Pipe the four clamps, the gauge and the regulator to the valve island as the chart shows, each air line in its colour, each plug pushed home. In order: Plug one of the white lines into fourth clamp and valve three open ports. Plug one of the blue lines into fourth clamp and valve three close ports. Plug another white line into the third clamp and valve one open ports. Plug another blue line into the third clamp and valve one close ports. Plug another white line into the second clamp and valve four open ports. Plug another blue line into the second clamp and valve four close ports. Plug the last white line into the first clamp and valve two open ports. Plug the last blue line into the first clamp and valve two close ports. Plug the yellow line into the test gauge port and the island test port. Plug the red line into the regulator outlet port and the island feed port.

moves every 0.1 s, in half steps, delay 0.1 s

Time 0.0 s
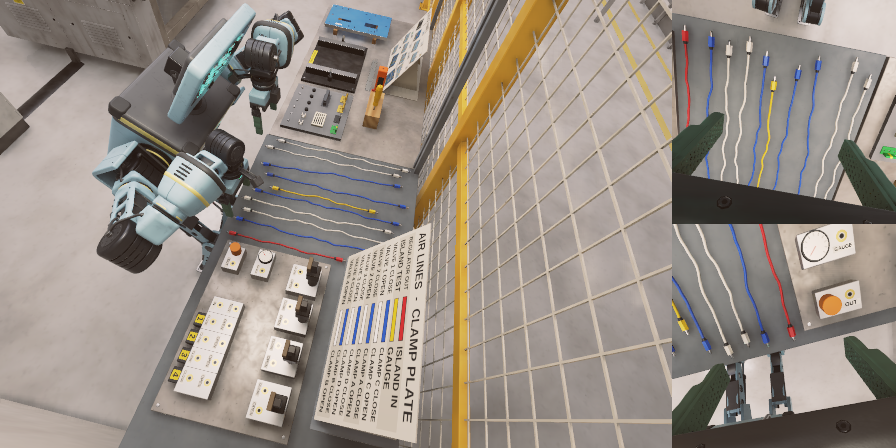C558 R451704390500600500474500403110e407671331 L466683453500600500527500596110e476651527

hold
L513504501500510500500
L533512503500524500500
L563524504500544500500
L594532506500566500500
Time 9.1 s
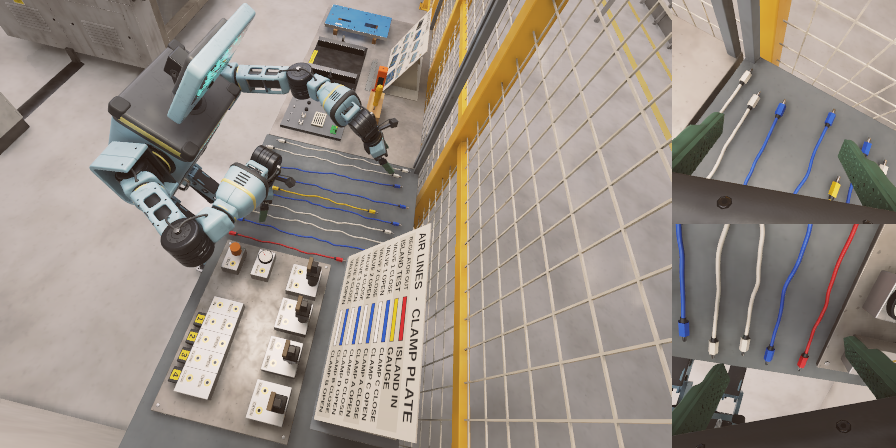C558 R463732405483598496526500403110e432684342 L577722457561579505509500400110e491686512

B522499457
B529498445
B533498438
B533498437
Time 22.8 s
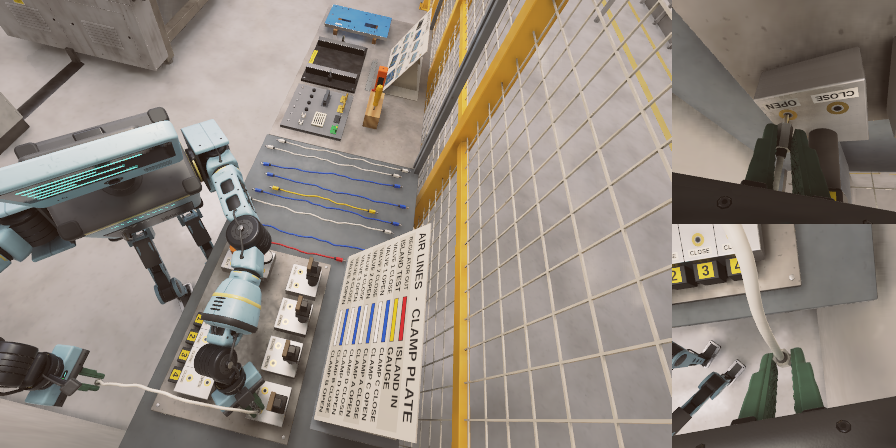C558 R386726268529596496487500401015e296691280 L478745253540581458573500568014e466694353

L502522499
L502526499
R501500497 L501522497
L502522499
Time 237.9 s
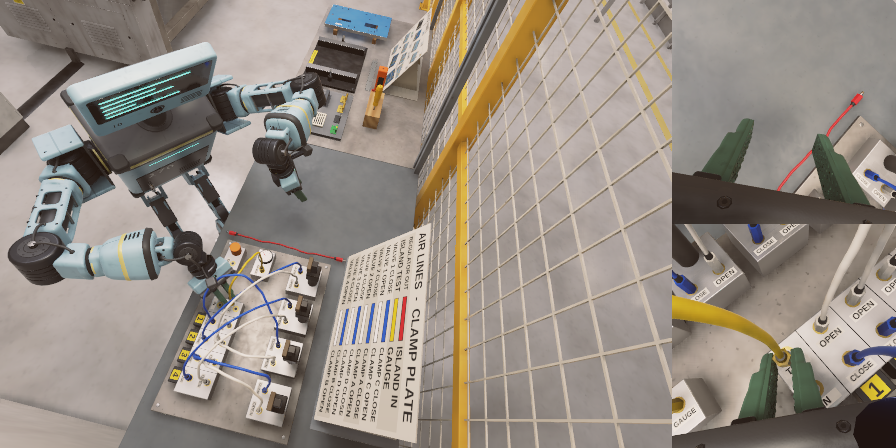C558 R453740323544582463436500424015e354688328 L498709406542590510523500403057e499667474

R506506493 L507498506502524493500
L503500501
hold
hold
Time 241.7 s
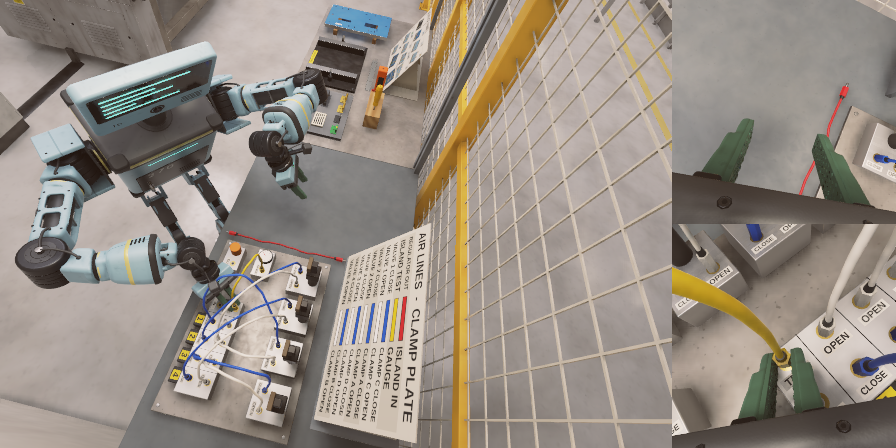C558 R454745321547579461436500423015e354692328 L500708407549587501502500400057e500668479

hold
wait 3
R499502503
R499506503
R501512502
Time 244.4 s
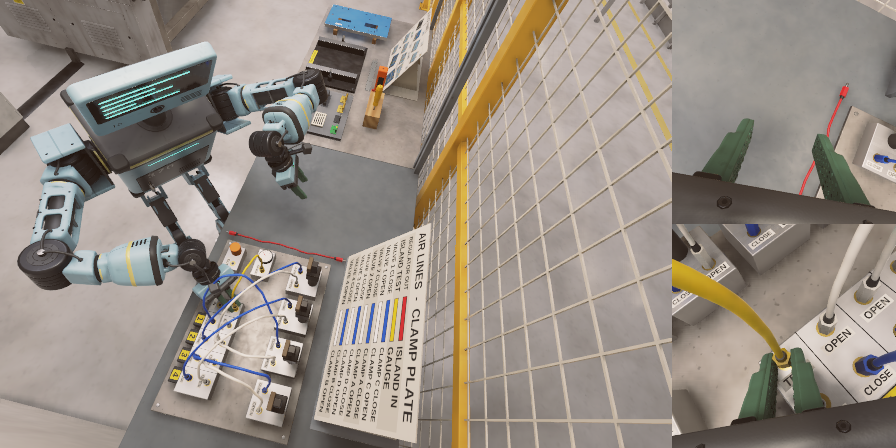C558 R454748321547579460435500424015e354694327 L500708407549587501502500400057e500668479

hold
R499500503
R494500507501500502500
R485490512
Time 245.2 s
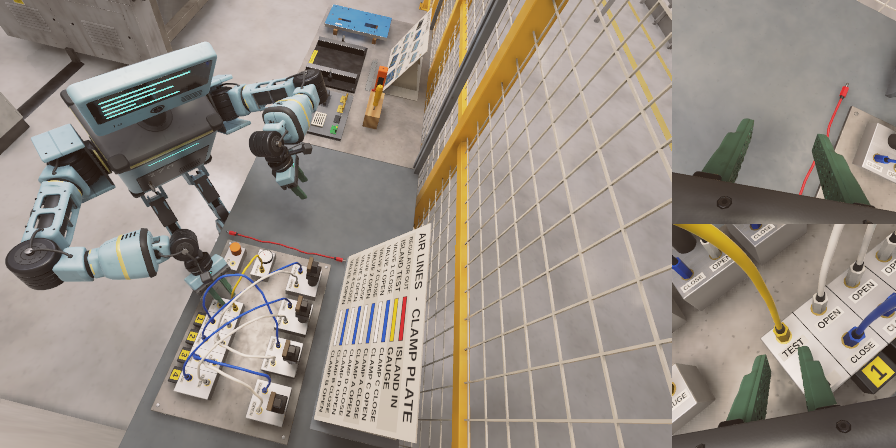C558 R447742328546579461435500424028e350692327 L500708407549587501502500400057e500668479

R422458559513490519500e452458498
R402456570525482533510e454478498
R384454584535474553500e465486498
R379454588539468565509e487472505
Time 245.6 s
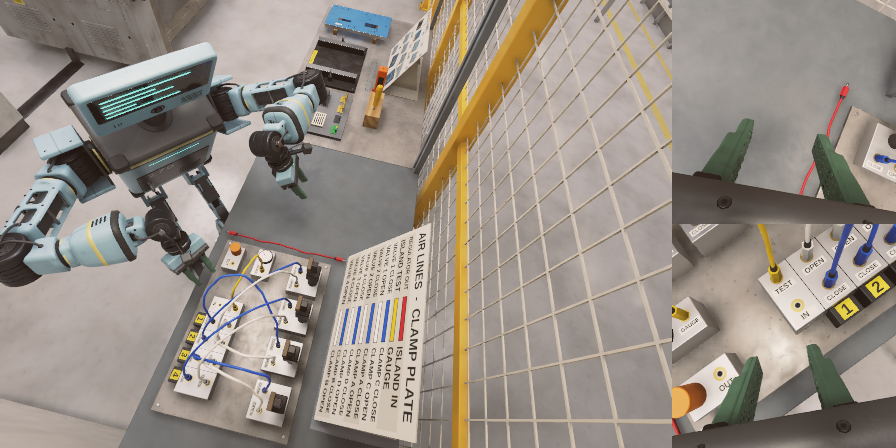C558 R429733342535590475443500418044e340686326 L500708407549587501502500400057e500668479

R383456586537464572500
R399460574531468565505
R426470553521476552500
R454482532513486534500
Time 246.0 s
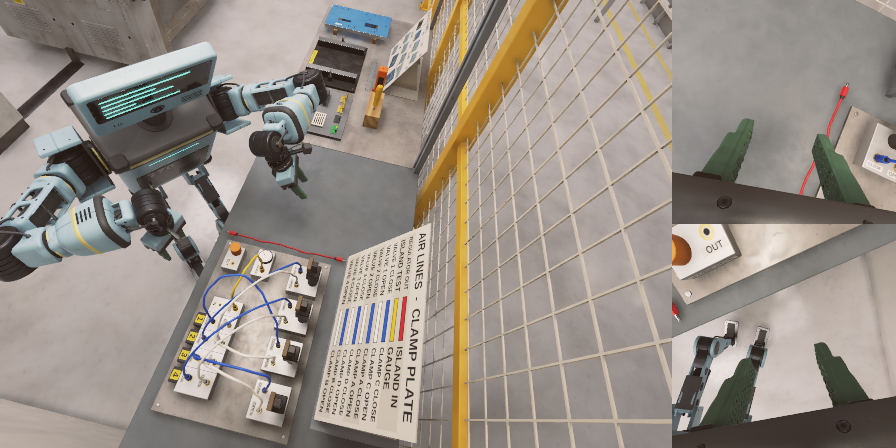C558 R406724359493600502465500406058e339680327 L500708407549587501502500400057e500668479

R481494513506494515500
hold
R500500500
hold
B502499504
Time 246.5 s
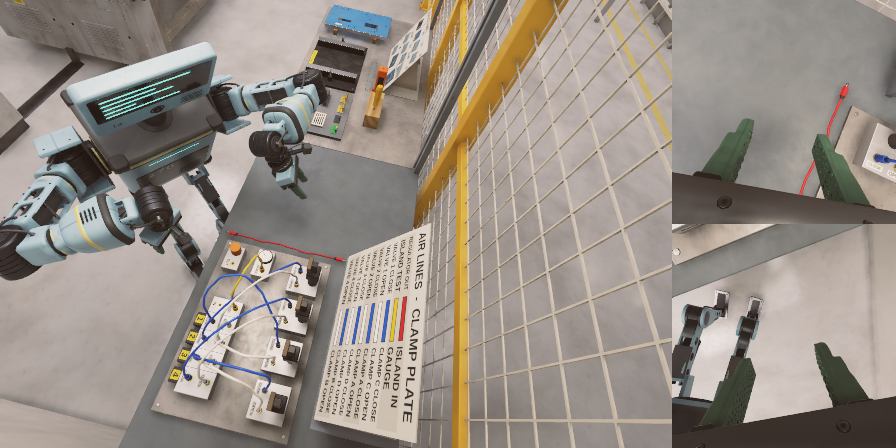C558 R402723361483598506469500405058e342679328 L500708407549587501502500400057e500668479

B510496516
B521492533
B531489549
B538487560
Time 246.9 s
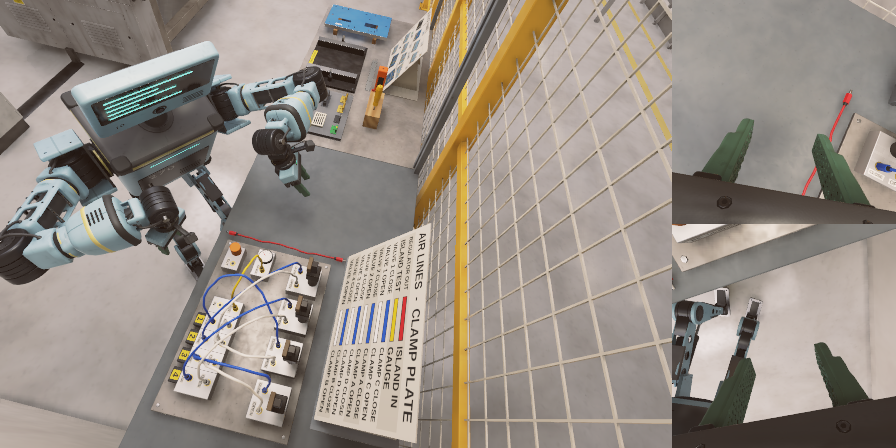C558 R408722360483598504473500404058e350679323 L503708410549587503507500400057e501668481

B541486566
B541486567
B539487563
B533489553
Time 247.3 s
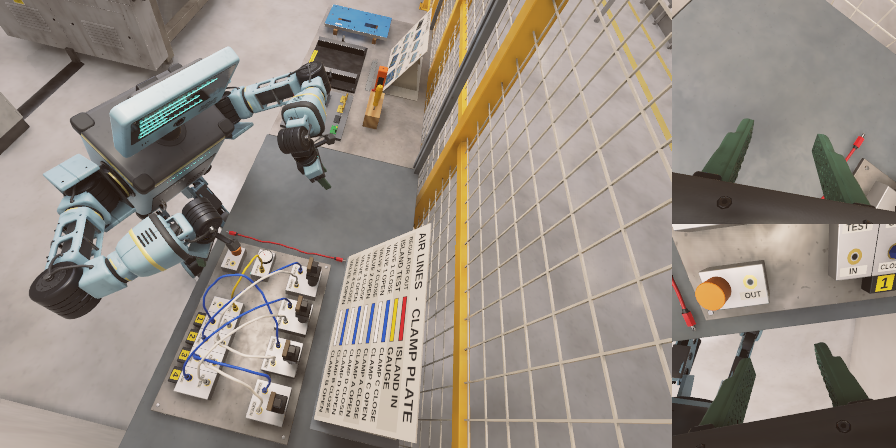C558 R435723353482598502492500400058e384679306 L519708420547587513525500403057e503668490

B524492539
R497498503500500500500 B514495523
hold
hold
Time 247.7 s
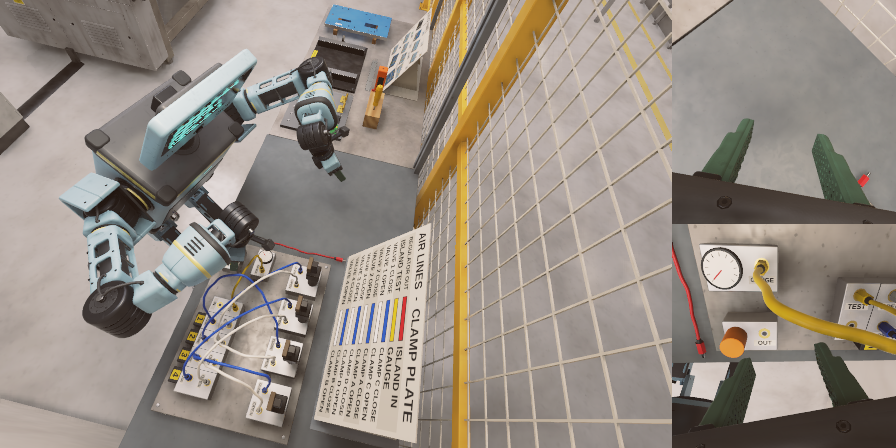C558 R454723351482598500504500400058e408679299 L529708428545587518537500407057e503668496

hold
hold
hold
hold
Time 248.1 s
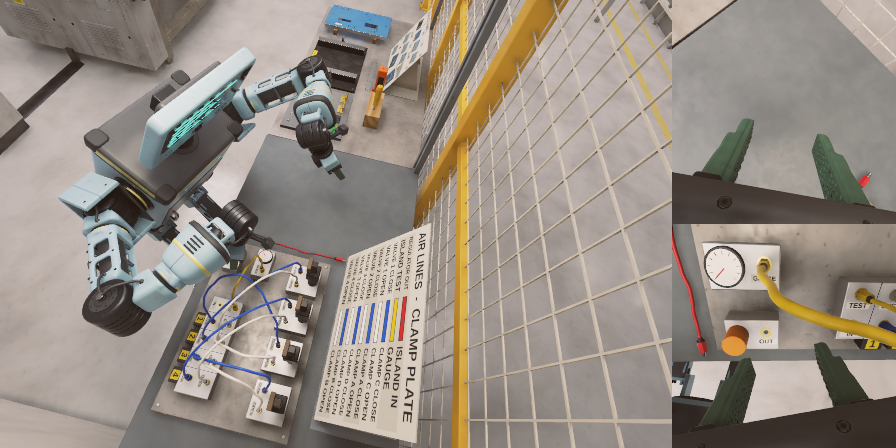C558 R453723352482598499504500400058e408679299 L528708429545587518537500407057e503668496

hold
R495504508500498504500 L502504495500508496500
R491508521500496511500 L507508489504516492500
R483516536498494518500e530486523 L513516482506526487500
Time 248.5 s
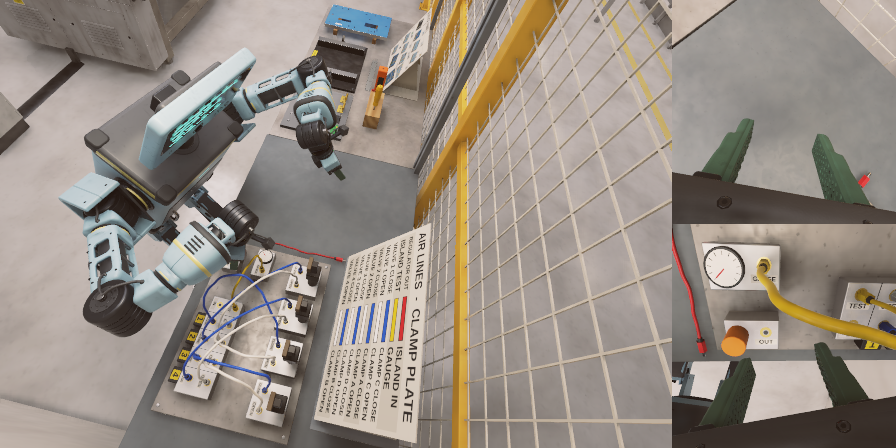C558 R452723352481598499505500400058e409679299 L528708428547587518535500406057e503668496

R477522547496492525500e540478534 L516520475506536481500
R471528560497492531500e554492542 L519524470504544475500
R467534568495492534500e565508548 L522526466501546474500
R468538569494490536500 L523530464500542477500
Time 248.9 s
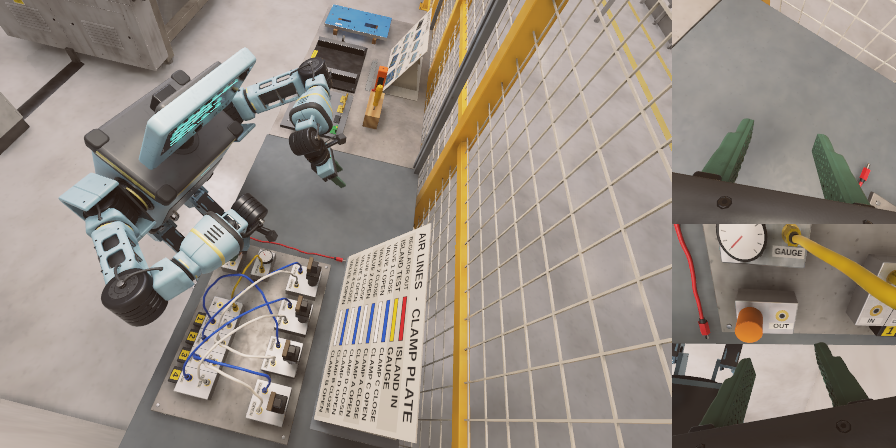C558 R448727362464593496510500401058e418677306 L531712423561579507511500401057e504670497

R470536569494490536500 L521530464498536477500
R472538562495494534500 L520532467497528482500
R478538555494496530500 L519530470499522485500
R482540549496498529500 L520534469497518486500
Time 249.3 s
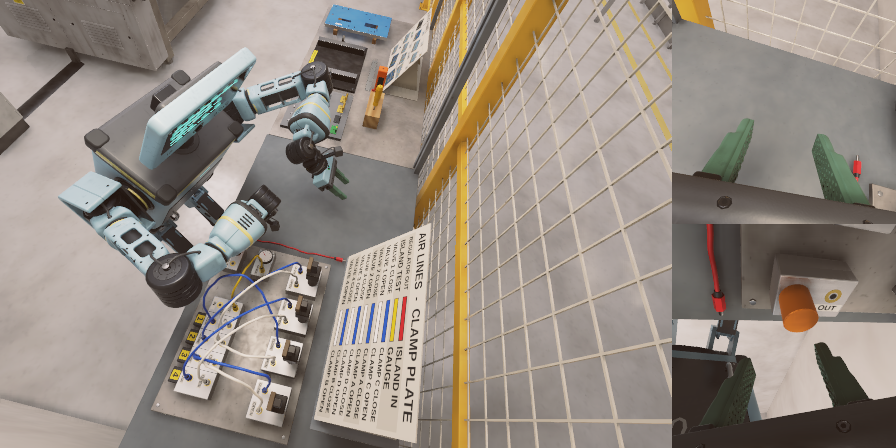C558 R442735377442580490517500401058e433683318 L536719415573568488484500401057e505675499

R485544546495500527500 L520538467495514487500
R488546543495500525500 L520540469496512489500
R491546538496500525500 L519536472498510490500
R491538529497500520500 L514528480499508492500
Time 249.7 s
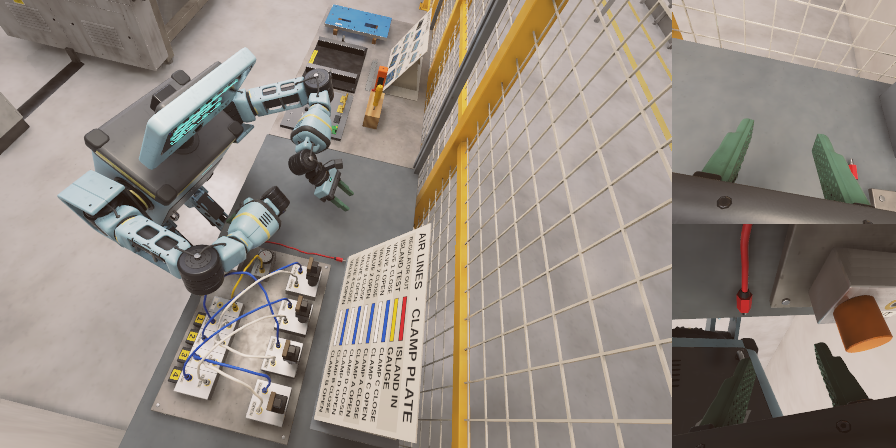C558 R439745387426566486518500402058e442693329 L540727408577561479473500404057e508681496

R494528519498500511500 L508518486499506496500
R497514510498500505500 L504508492
Re501496504
R500500500
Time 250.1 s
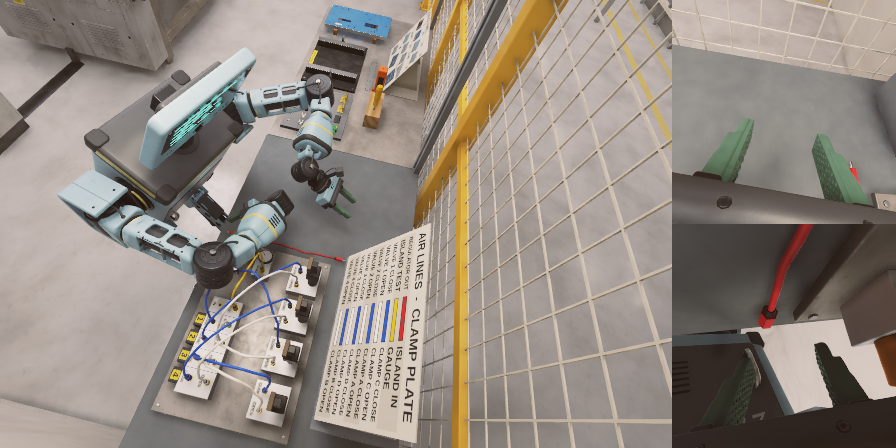C558 R438751391419557485518500402058e446700335 L542731405578558475469500405057e509683495

hold
R501500502502502499478
R499510509502510499500
R495522517500520500500
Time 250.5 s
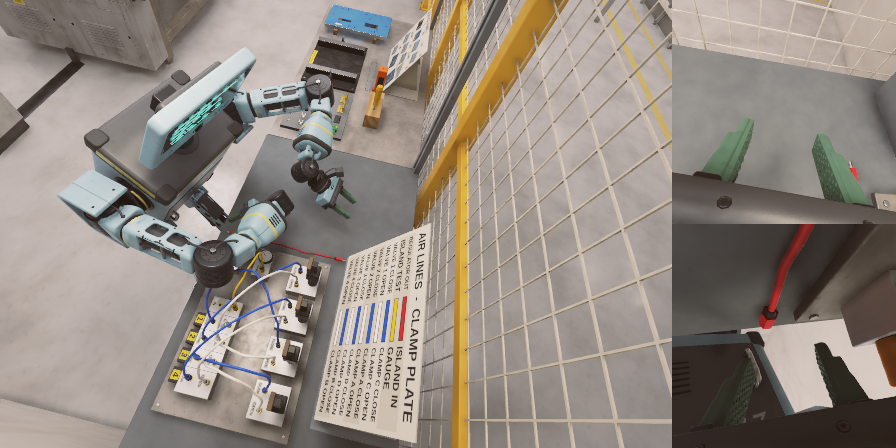C558 R438751392419558486517500402056e446699335 L542731405578558475469500405057e509684495

R494532513501516502500
R498534505
R498532501500502500500
R500530500
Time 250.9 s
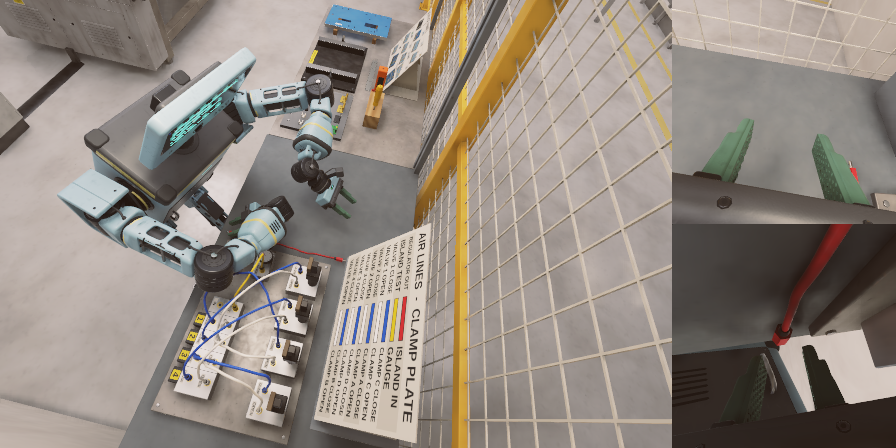C558 R437757394418557494508501400036e445703334 L542731405578558475469500405057e509684495

R500524500
R500516500500500500464
hold
R500508496
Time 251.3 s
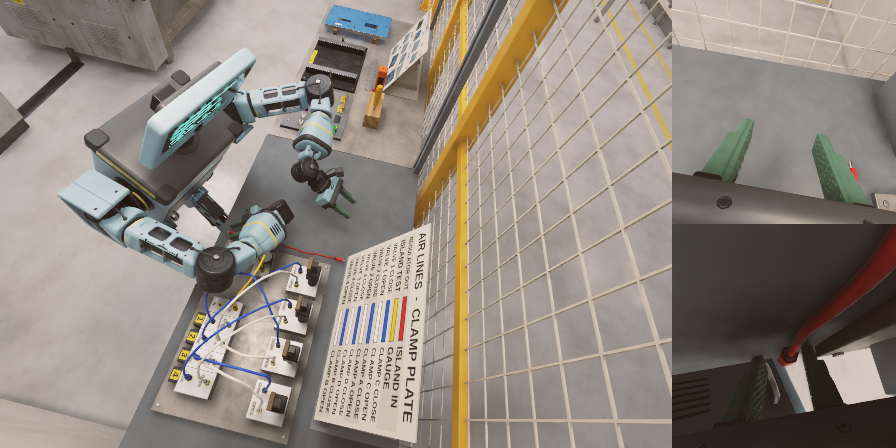C558 R437761395418557495507501400027e446706334 L542731405578558475469500405057e509683495

hold
hold
hold
R500500496499498492500 L500502496e499492498
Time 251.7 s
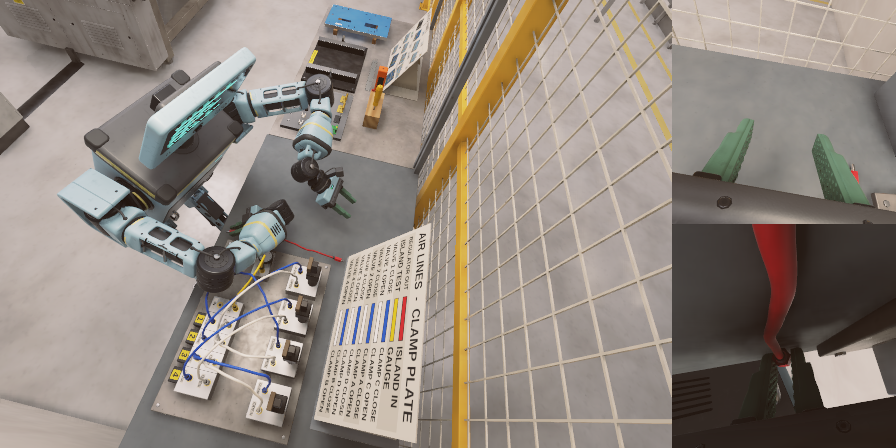C558 R437761395418556495507501400015e446706334 L542731405578558475469500405057e509684495

R500494496501500485500 L501504491499500498500
R503486497505500475500 L498506484
R508482499509500462500e484448468 L497512480
R515484501517502442500 L495514474
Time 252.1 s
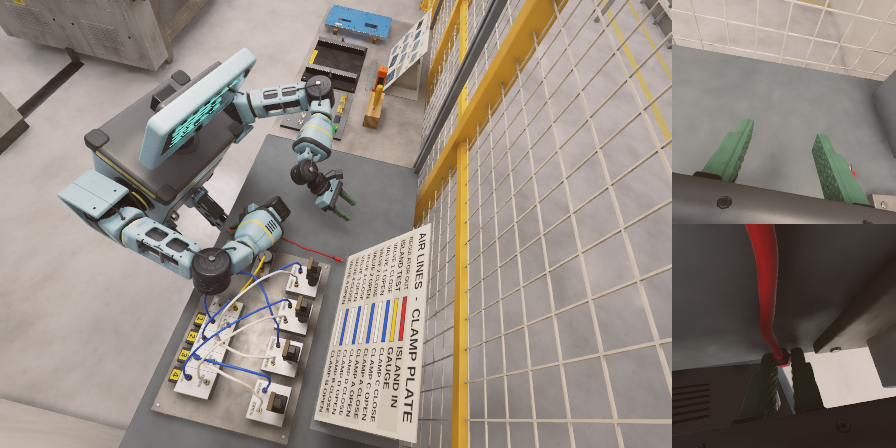C558 R437759394426568496507502400015e444703331 L542732403578557475469500405057e509683493

R522486502522504432500 L494518468
R522488502521504437500 L490526450
R518492502517504453500 L490538438
R511496500510504475500 L487544426
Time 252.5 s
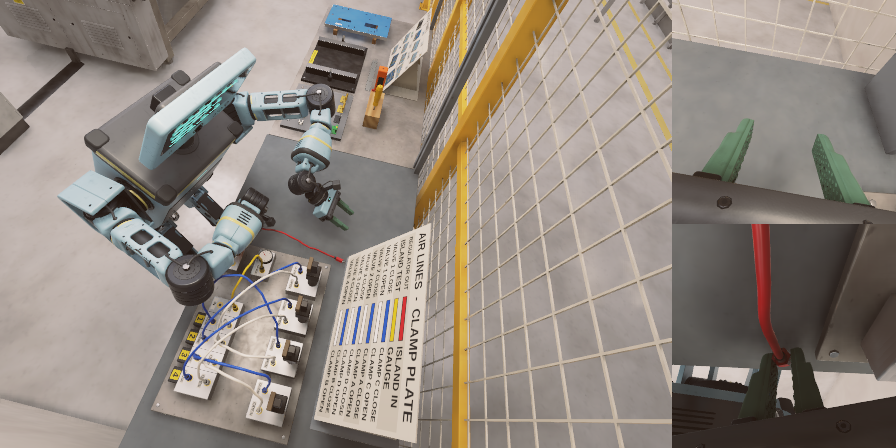C558 R441757394464593508508511401015e437691320 L540737394578557475469500405057e510685484

L485548420
R502500499501500497500 L484548423e494526415
R500500500 L486542428e490524421
L491530446
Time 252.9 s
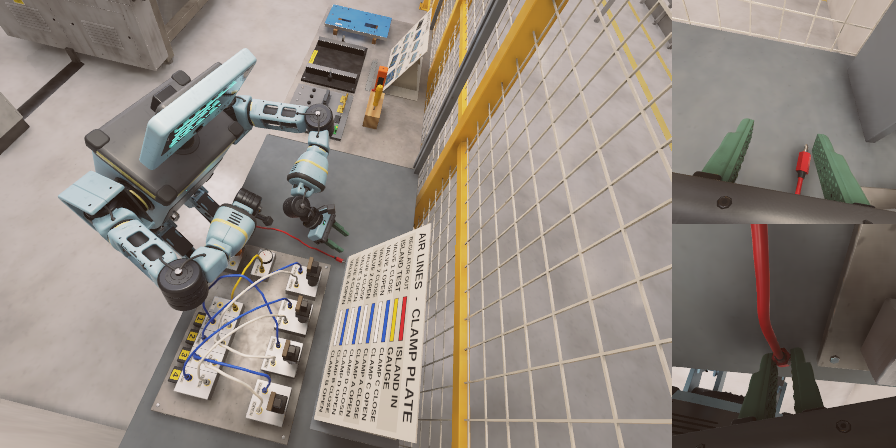C558 R442756394471595511507514401015e434690317 L537747378578557475469500405057e510691466

L493522464
L496510482
hold
L500500500
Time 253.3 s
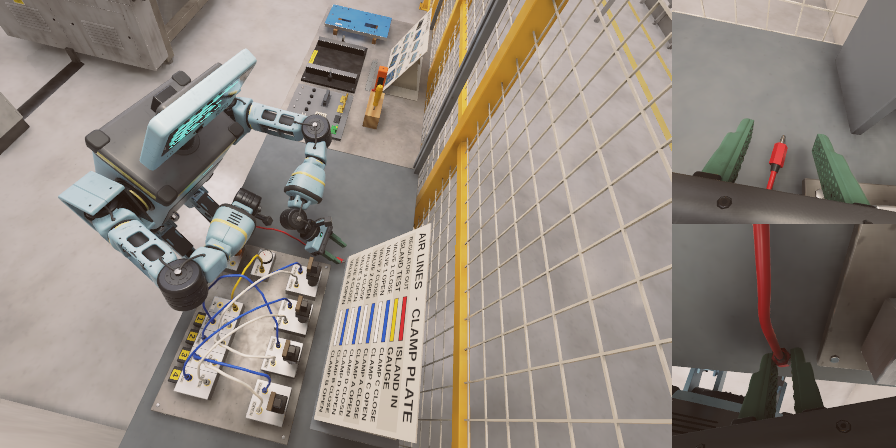C558 R442756394471595511507514401015e434690317 L535751371578557475469500405057e508695457

hold
L500502500500502500470
L499516498500514500500
L497530497502524499500
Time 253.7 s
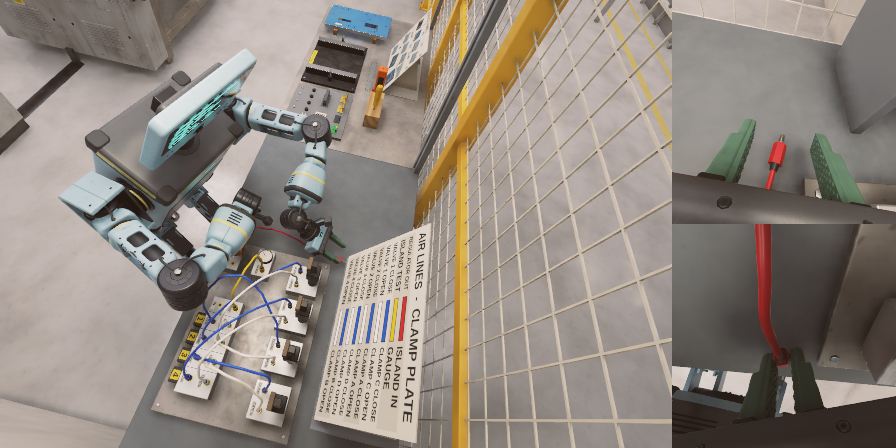C558 R442756394471595511507514401015e434690317 L535751371578557474469500405053e508695457

L497536499502518499500
L497536499
L499532498
L500528500
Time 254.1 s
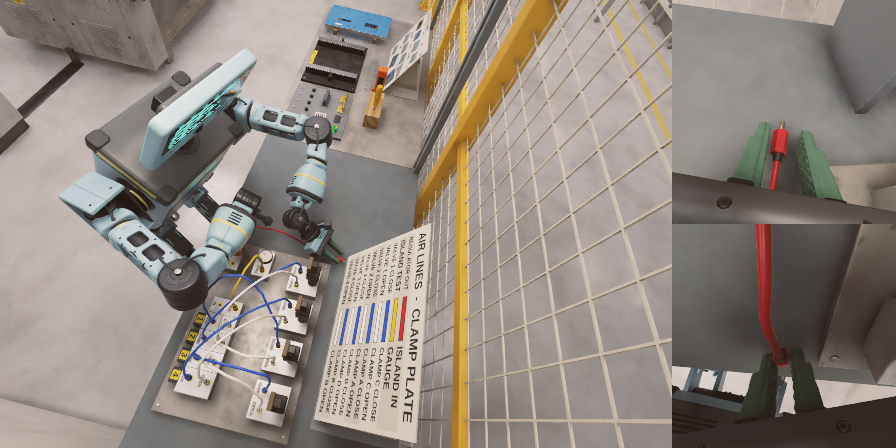C558 R442756394471595511507514401015e434690317 L535759370575557466458501409027e509698460

L501520502
L500514500500500500473
L500514500501500502500
hold
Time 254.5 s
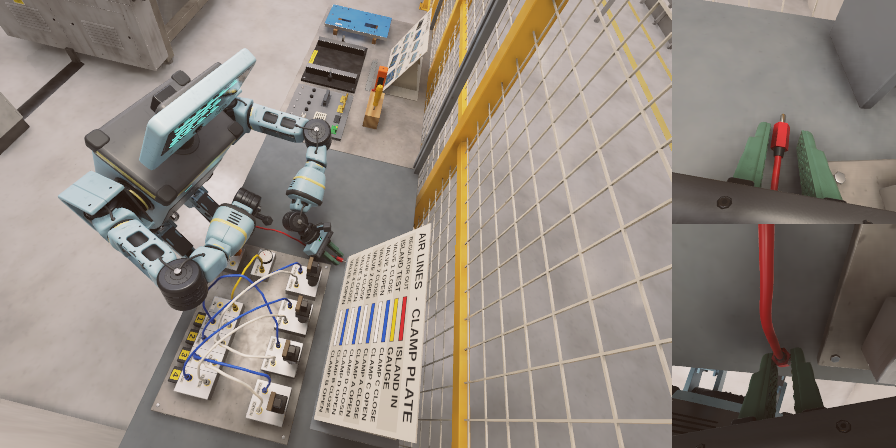C558 R442756394471595511507514401015e434690317 L534761370575556465458500409021e509701460

hold
hold
hold
R501490497 L503500509504496505500
R500478494499500498500e492478496 L504484511505492507500e500494500
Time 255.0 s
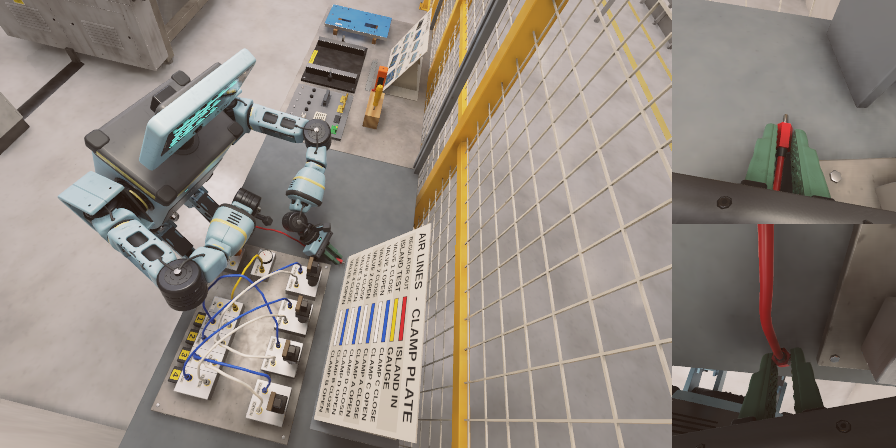C558 R442756394471595511507514401015e434690317 L534761369575556465458500409015e509701459

R500462487499498496500 L505458513503488508500e498466501
R496450482499498496500 L501438515503484509500
R496442472498496494500 L499426520506474515500
R497438456499496492500 L496422529506464521500
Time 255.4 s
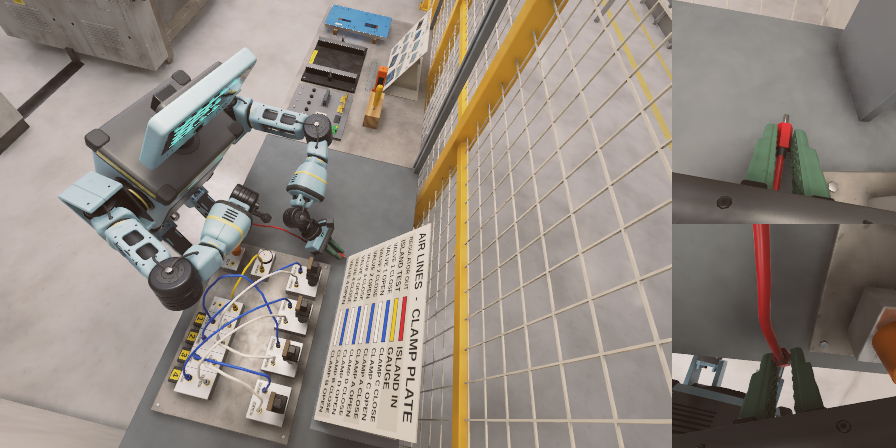C558 R442749392473596510509513401015e431684315 L535754372574561472465500406014e509695460

R499428439498494488500 L491410544506448532500
R499420423496492484500 L485402557503432544500
R504422418497490480500 L477402560497424548500
R508428418497488480500 L471410560493420550500e485446493
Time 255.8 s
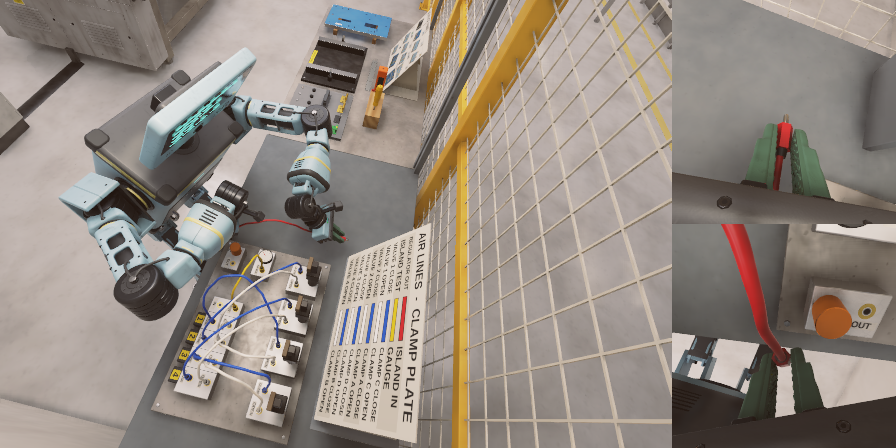C558 R441734380482598507514510402015e418677306 L533735381563578501501500400014e507685458

R517438425497488482500 L463422556486420548500e482432509
R526444431497490482500 L457428550478422544500e485434529
R531452435499490481500 L452438548472422538500e493450551
R537458439499490481500 L448446543468424533500e502472570
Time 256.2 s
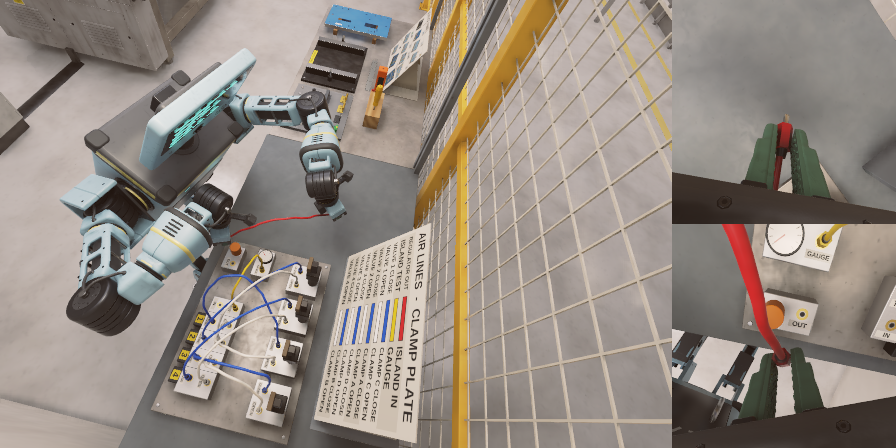C558 R443721365494600505523507403015e402674298 L527720392530594518549501413014e504673461

R535470451500490483500 L449460534468434529500e506488574
R533478462499492485500 L453474524470442522500
R531484469499492485500 L458482518473448514500
R527490475500494487500 L461486515474456512500
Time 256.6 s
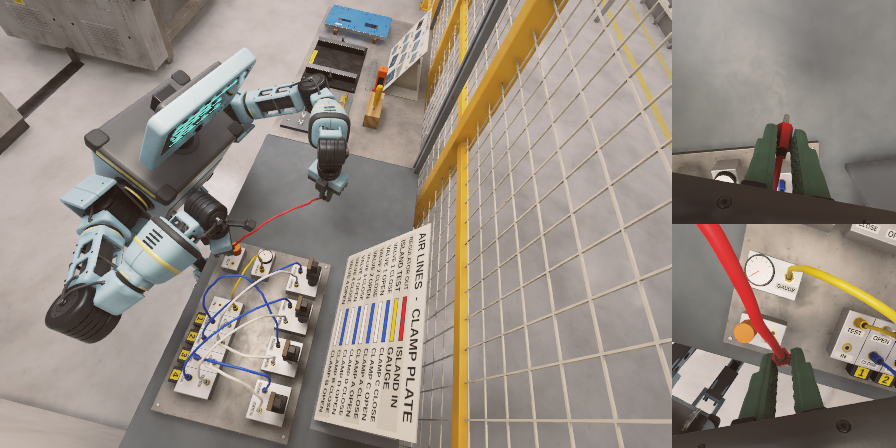C558 R450713353507600505530503405015e395675294 L517709400501600504586501448014e505669476

R522492483501496491500 L469490509479466508500
R515496490500496494500 L479494506487476505500e503512531
R509498495 L490498502492488503500
R503500497 L498500501
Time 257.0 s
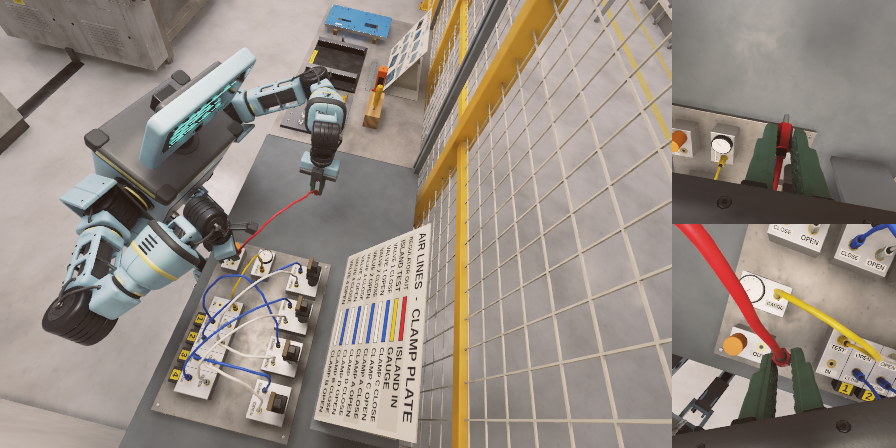C558 R456711348516599506535500406015e394676294 L509706403495599486597501477014e506671487

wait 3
L500500500
hold
hold
R498500501
hold
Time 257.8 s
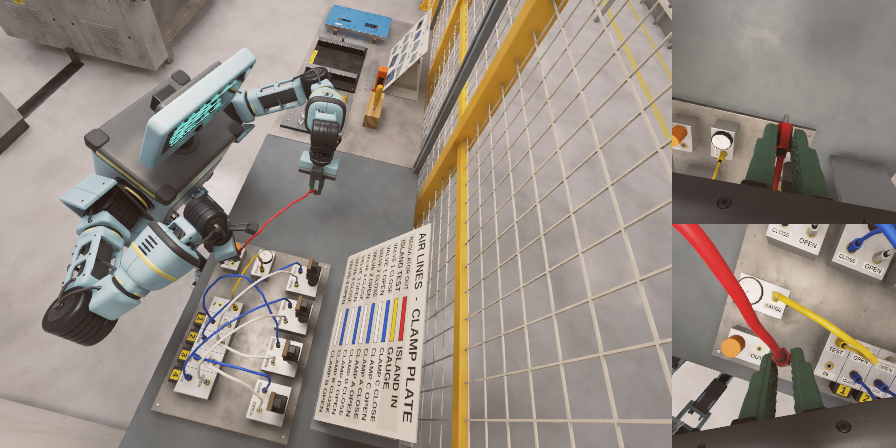C558 R456711348516599505535499406015e394676294 L509706403495599484598501479014e506672488

hold
hold
B496500497
B486498488
B472495475
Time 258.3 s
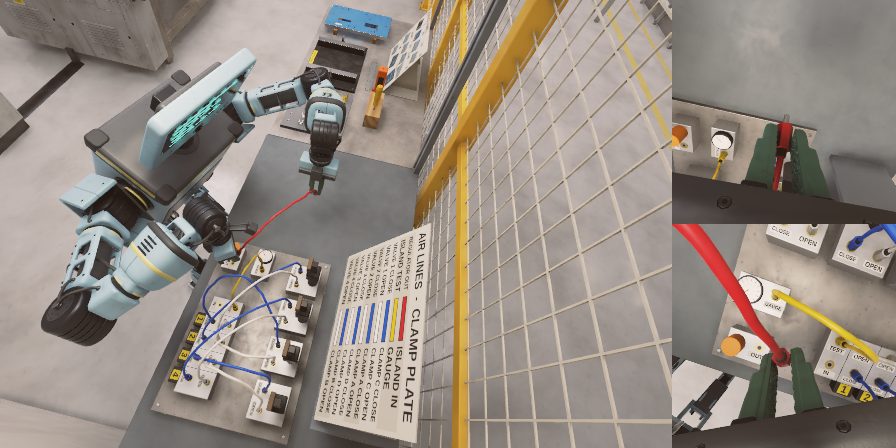C558 R456711348516599505535500406015e393676294 L508707403495599484598501478014e505671488

R492498501 B459493463
R490498502501500497500 B449492454
R496498501 B442491449
B440491447
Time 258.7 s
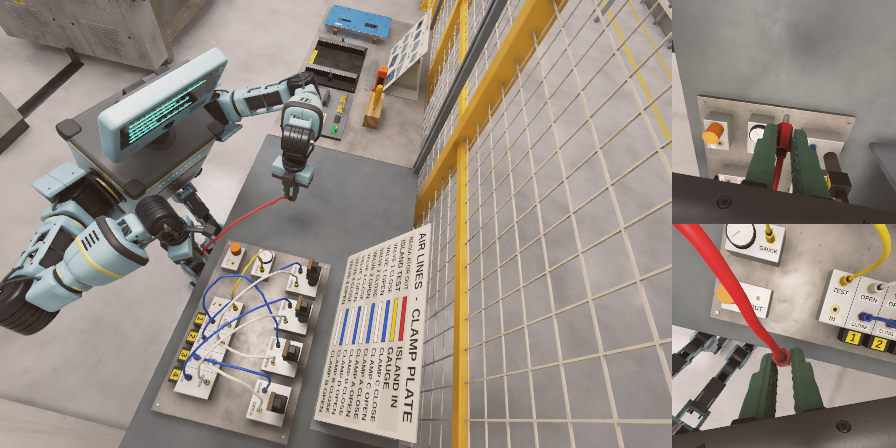C558 R426711346517599504523500403015e363677299 L485706395493599485594501467014e495671480

B442492449
B449492454
B459493463
B472495475
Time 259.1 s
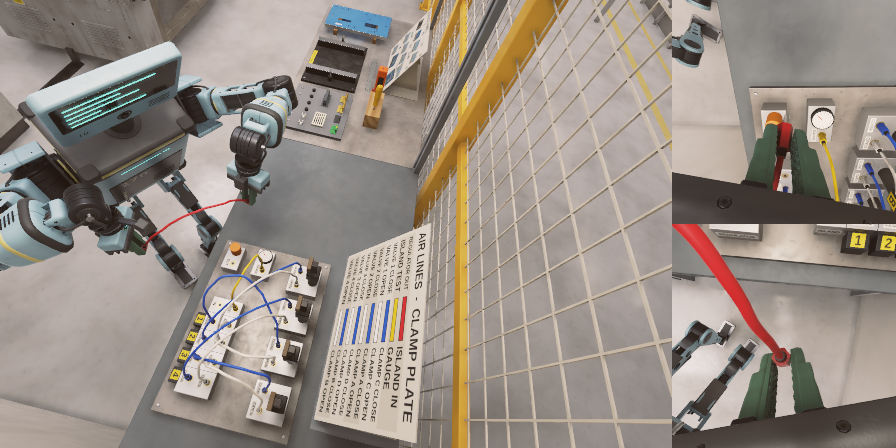C558 R390710349518598501509500400015e320677312 L455706389492599486589501454014e477671472

B486498488
hold
hold
R502502499501500502500
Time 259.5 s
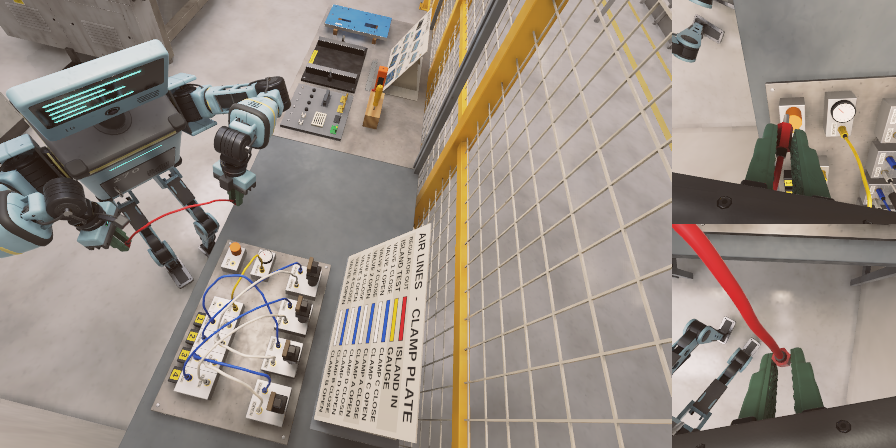C558 R382711351518598501506500400015e306677318 L449706389491599486587501451014e472671470

hold
R496498501
hold
hold
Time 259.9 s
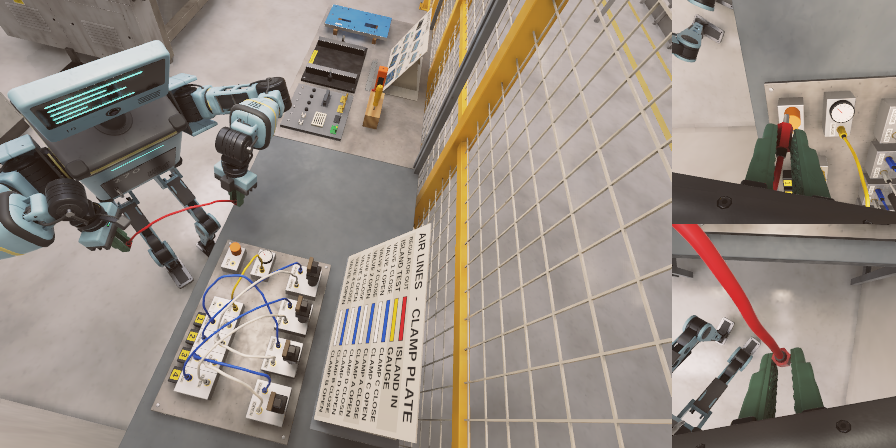C558 R383711351517599501506500400015e307677317 L450706388491599486587501451014e472671470

hold
R500500500
hold
R501502497 L497504491496486501500
R503504490 L492508477491468503500
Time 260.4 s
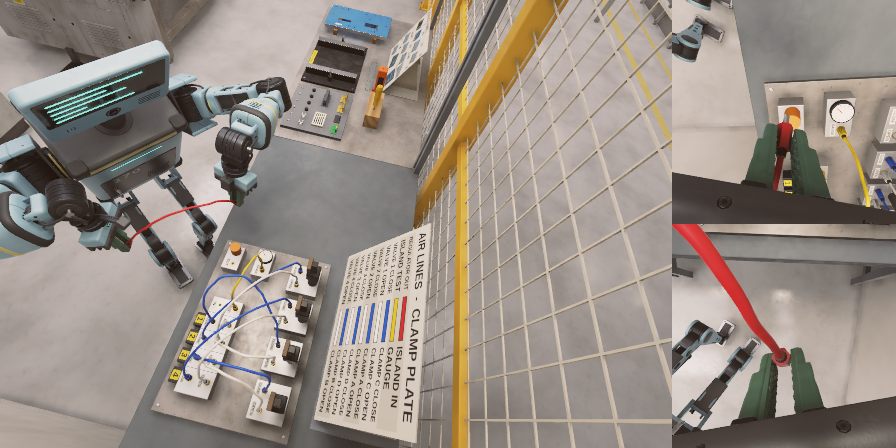C558 R383711351517599501506500400015e307677317 L449706388491599486587501451014e472671470

R505508483499502498500 L484514461482444504500
R507510478500504496500 L477518449476424505500e494488496
R509512473500506496500 L475520443473418502500
R509512473 L475520443473418497500
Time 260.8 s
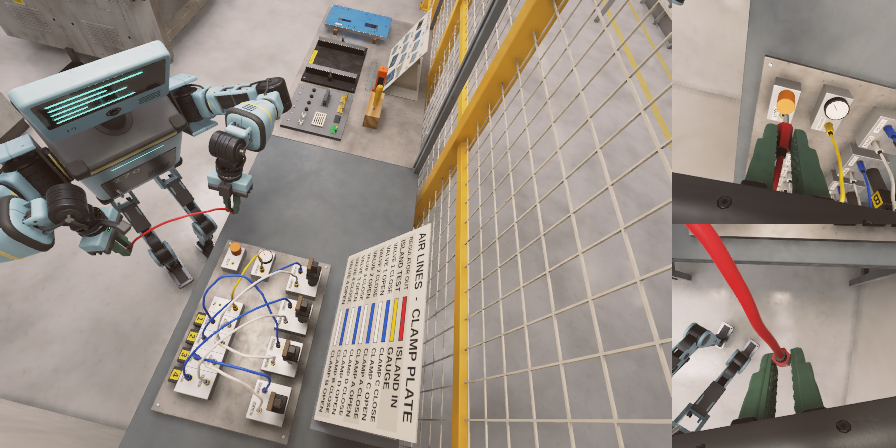C558 R384712348518598501504500400015e306678317 L446709381496596473599500487014e471671469

R510514471499504498500 L477522444476418494500
R510514469500506496500 L478524446478420491500e462462437
R511516466500506494500 L479526448479420489500e457478418
R513518461500506494500 L477530451482416485500e450494399
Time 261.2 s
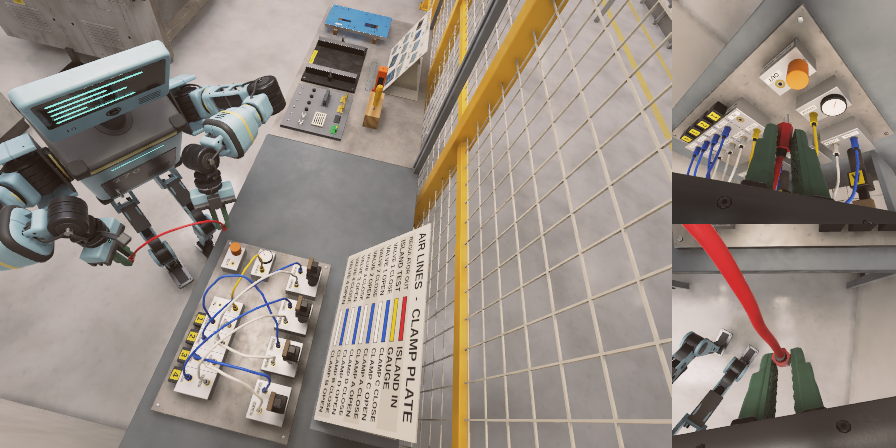C558 R386715341520598500500500400015e305681316 L441714369521589461589499546014e466665460

R517522453500508496500 L481536456486420486500e439500393
R517524447500508496500 L491540469490436491500
R518524446498508494500 L501546485496454495500
R519522453497508492500 L513554495499466498500
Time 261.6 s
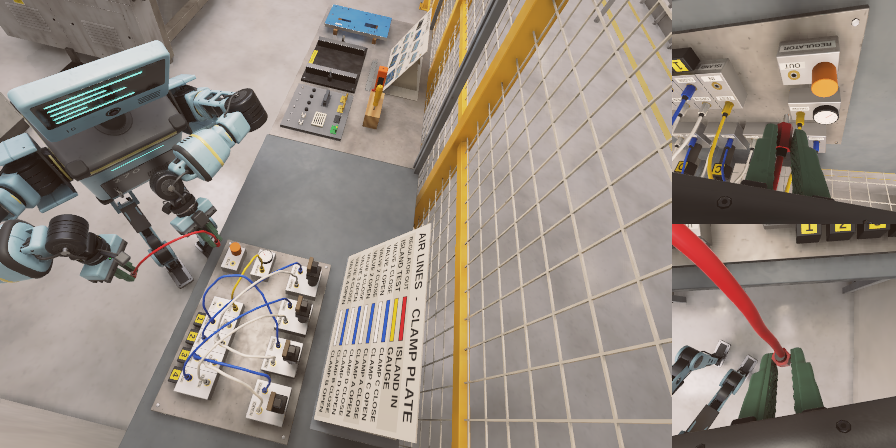C558 R389720331524597500495501400015e303685315 L437722360548583471552500586014e454665440

R517522455500508494500 L520562497500472500500
R514518458500506496500 L524564495500476500500
R511516466499504496500 L526560495499482498500e497530480
R509510478499504496500e498500501 L520548497500488500500e499524485
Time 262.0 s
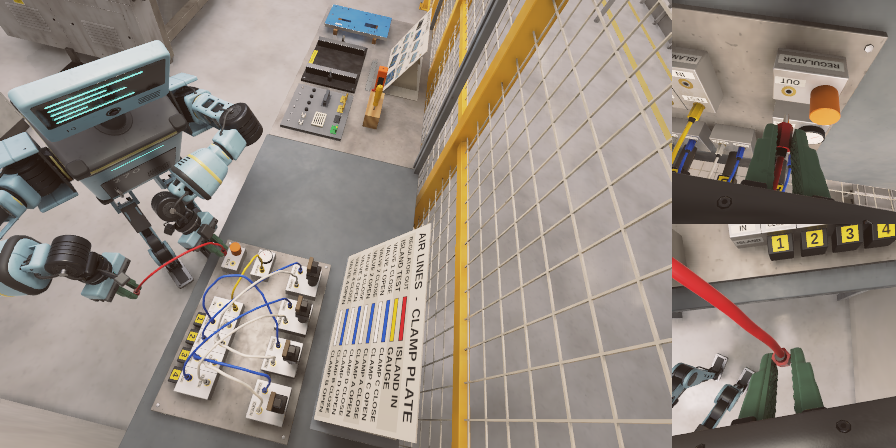C558 R392724321528596498490501401015e303688315 L441734359554582482531500595014e452672433

R504506488 L515530499498492501500e502516493
R502500495 L508514499
L502506499500498500500
hold
